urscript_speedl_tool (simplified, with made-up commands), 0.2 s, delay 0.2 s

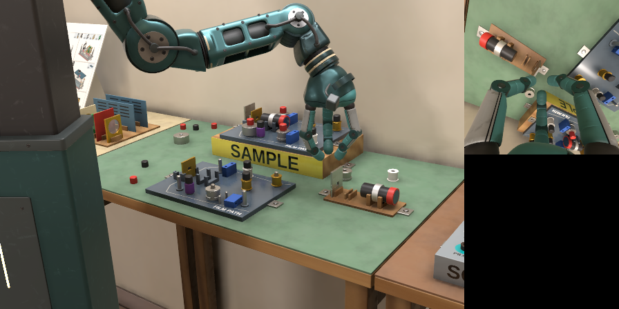R 161 387 1042, 0 100 0, -82 0 58, 22, tips 0 -20 152, 17 10 153, -16 9 152. Base. Camera 480, -2 35 94, 100 6 0

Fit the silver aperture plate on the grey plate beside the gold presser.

speedl(in_tool([-0.001, -0.002, 0.021, 0.00, 0.00, 0.00]), a=5)
rq_move(216)
set_thumb([0.000, 0.000, 0.000])
set_index([0.000, 0.000, 0.000])
set_middle([0.000, 0.000, 0.000])
set_base([0.000, 0.000, 0.00])
